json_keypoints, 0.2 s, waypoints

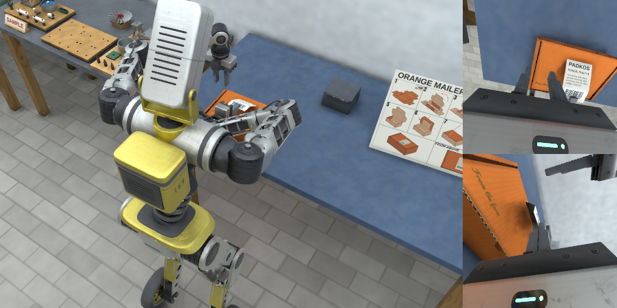R 444 34 134, 98 -1 -20, 20 0 98, 0. L 516 142 163, 0 0 -100, -1 -100 0, 34. Base. Camera -628 -593 1285, 56 34 -75, 51 -86 -1
{"right": {"points": [326.6, 35.4, 158.4, 442.0, 33.9, 124.1, 446.0, 34.0, 143.6]}, "left": {"points": [515.7, 141.9, 283.4, 516.0, 114.8, 163.4, 516.5, 168.8, 163.4]}, "base": [0.0, 0.0, 0.000]}

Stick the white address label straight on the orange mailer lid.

{"right": {"points": [326.5, 34.3, 157.7, 441.9, 33.3, 123.0, 446.0, 33.3, 142.6]}, "left": {"points": [515.6, 142.0, 283.2, 515.9, 114.9, 163.2, 516.4, 168.9, 163.2]}}
